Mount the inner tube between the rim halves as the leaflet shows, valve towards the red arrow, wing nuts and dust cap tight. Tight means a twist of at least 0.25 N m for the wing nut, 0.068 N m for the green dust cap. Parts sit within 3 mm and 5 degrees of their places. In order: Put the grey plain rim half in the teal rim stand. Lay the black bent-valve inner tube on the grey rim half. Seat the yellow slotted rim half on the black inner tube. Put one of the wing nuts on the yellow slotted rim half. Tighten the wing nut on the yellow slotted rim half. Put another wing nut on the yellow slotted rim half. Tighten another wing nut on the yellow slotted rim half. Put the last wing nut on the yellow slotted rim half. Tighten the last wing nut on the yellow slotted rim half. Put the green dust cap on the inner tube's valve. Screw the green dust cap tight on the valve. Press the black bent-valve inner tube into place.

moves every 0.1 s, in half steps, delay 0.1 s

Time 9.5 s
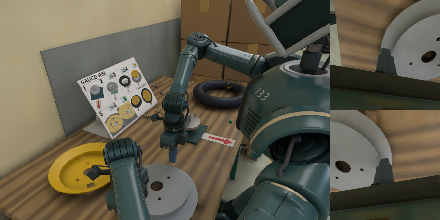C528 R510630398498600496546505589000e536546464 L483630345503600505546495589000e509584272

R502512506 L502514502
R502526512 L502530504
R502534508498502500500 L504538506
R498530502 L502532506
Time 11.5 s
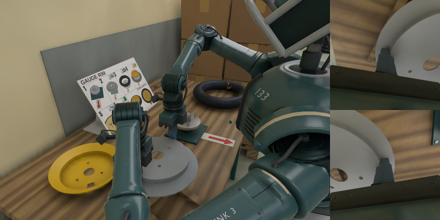C528 R511616411499600498550502587000e544540473 L485617363502600501549498587000e497580288

R501482570494506504500 L511486610508508498500e465472588
R501490574494506504500 L513492614508508498500e471480590
R501492576494506504500 L513494614508508498500e477488598
R501492576494506506500 L513496614508510496500
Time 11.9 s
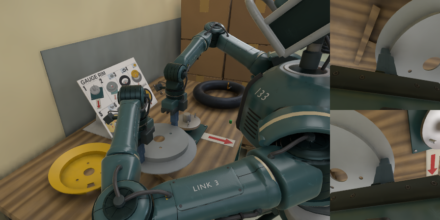C528 R514614431499600498554502584000e558540488 L485615384502600501553498585000e489574310

R501494574494506506500 L513496614508510498500
R499494568494504504500 L515494606508508498500
R497494548494504504500 L515494584508506498500
R496492526 L513496560
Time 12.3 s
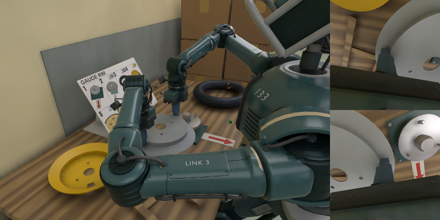C528 R515614447499600498558502581000e570543497 L485615402502600500556499583000e488573327

R494492504 L514496540508504498500
R492494492
hold
hold
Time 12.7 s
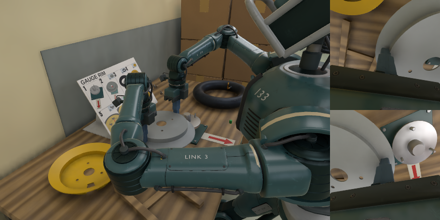C528 R516614450499600498558502581000e572544498 L485615405502600500557499582000e488573330

R498494492 L520494526
R506494504 L528494538
R520492524e542502518 L541494558
R530492540494500504500 L551492573508504496500
R539492552 L561492583
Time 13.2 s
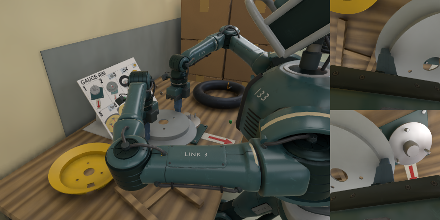C528 R520614455499600498559502581000e580545502 L489615410502600501557498582000e489572337

R541492556 L565494589
R543492558496500504500 L565494591
R543492558 L565492589
R543494558496500504500 L567492589508504496500
